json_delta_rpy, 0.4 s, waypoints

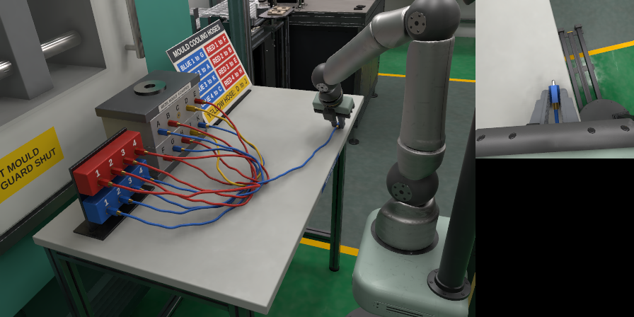R 277 -291 20, -8 -49 -87, -99 17 0, 16. Base. Camera 47 943 664, 37 -77 -52, -92 -39 -8

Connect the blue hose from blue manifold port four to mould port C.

{"arm": {"position": {"x": 32.7, "y": 30.2, "z": 100.0}, "rotation": {"roll": -0.1, "pitch": -0.1, "yaw": 19.9}, "grip": 0.00}}
